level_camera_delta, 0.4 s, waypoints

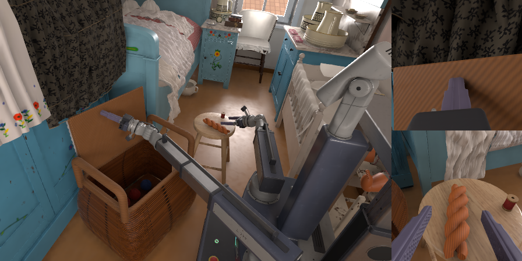R 273 851 1292, -67 45 59, 66 0 75, 74. L -383 676 1011, -94 -28 17, 18 0 98, 0. Camera 1404, 5 59 81, 100 -9 0

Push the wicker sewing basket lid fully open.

R500500500500500500500 L479503514500500500501
